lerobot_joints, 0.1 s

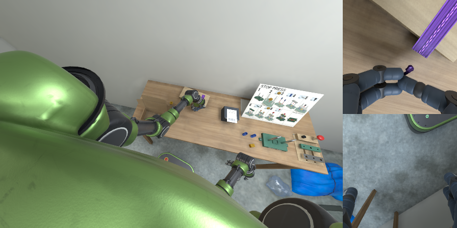R joints 22 -15 95 -42 -80 -86, 308 -393 -15, 0 -2 -100, 31 95 -2, 126, tips 0 -75 146, 12 74 147, -12 74 146. L joints -11 19 64 38 -57 120, 608 56 37, 1 -6 -100, 53 -84 6, 0, tips 0 6 128, 12 -4 130, -12 -3 129. Torso joints 735. Base. Camera 87 29 919, 38 21 -90, 48 -88 0
{"right_j1.pos": 22.1, "right_j2.pos": -15.1, "right_j3.pos": 94.9, "right_j4.pos": -41.7, "right_j5.pos": -79.7, "right_j6.pos": -85.9, "right_grip.pos": 100, "right_thumb_x.pos": 0.0, "right_thumb_y.pos": -75.2, "right_thumb_z.pos": 145.6, "right_index_x.pos": 11.5, "right_index_y.pos": 74.0, "right_index_z.pos": 146.6, "right_middle_x.pos": -11.5, "right_middle_y.pos": 74.3, "right_middle_z.pos": 146.5, "left_j1.pos": -10.6, "left_j2.pos": 19.1, "left_j3.pos": 64.0, "left_j4.pos": 37.8, "left_j5.pos": -57.3, "left_j6.pos": 119.8, "left_grip.pos": 0, "left_thumb_x.pos": 0.0, "left_thumb_y.pos": 6.0, "left_thumb_z.pos": 128.1, "left_index_x.pos": 11.5, "left_index_y.pos": -4.1, "left_index_z.pos": 129.7, "left_middle_x.pos": -11.5, "left_middle_y.pos": -2.9, "left_middle_z.pos": 129.5, "t1.pos": 735.0, "forward.pos": 0.0, "left.pos": 0.0, "turn_left.pos": 0.0}

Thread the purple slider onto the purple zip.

{"right_j1.pos": 22.1, "right_j2.pos": -15.1, "right_j3.pos": 94.9, "right_j4.pos": -41.7, "right_j5.pos": -79.6, "right_j6.pos": -85.9, "right_grip.pos": 100, "right_thumb_x.pos": 0.0, "right_thumb_y.pos": -74.7, "right_thumb_z.pos": 145.8, "right_index_x.pos": 11.5, "right_index_y.pos": 74.0, "right_index_z.pos": 147.1, "right_middle_x.pos": -11.5, "right_middle_y.pos": 74.2, "right_middle_z.pos": 146.6, "left_j1.pos": -11.4, "left_j2.pos": 19.4, "left_j3.pos": 62.6, "left_j4.pos": 34.6, "left_j5.pos": -51.0, "left_j6.pos": 130.2, "left_grip.pos": 0, "left_thumb_x.pos": 0.0, "left_thumb_y.pos": 4.1, "left_thumb_z.pos": 127.1, "left_index_x.pos": 11.5, "left_index_y.pos": -2.1, "left_index_z.pos": 128.7, "left_middle_x.pos": -11.5, "left_middle_y.pos": -1.7, "left_middle_z.pos": 128.9, "t1.pos": 735.0, "forward.pos": 0.0, "left.pos": 0.1, "turn_left.pos": 0.0}
